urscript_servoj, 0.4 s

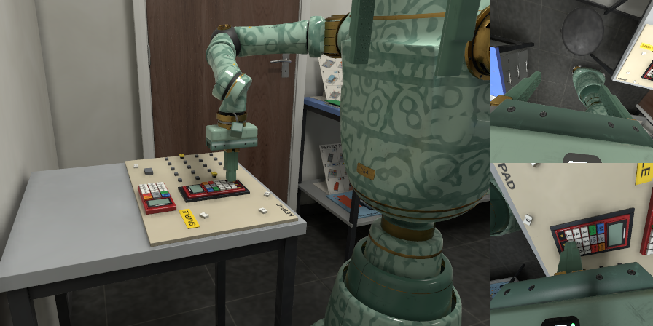R joints 96 39 -107 116 -127 89 -37, 422 -150 44, 0 0 -100, 100 0 0, 0. L joints -4 136 22 104 164 -98 56, 431 345 350, 0 0 -100, 0 -100 0, 110. Torso joints 282. Base. Camera 720 652 372, -36 -87 -33, -93 38 2
servoj([1.6811, 0.6740, -1.8641, 2.0206, -2.2200, 1.5451, -0.6422]) # right
rq_move(255) # right
servoj([-0.0729, 2.3736, 0.3829, 1.8169, 2.8605, -1.7176, 0.9753]) # left
rq_move(0) # left
set_torso([0.282])
set_base([0.000, 0.000, 0.0000])

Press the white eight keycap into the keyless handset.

servoj([1.6732, 0.6701, -1.8665, 2.0128, -2.2204, 1.5401, -0.6426]) # right
set_base([0.000, 0.000, 0.0001])
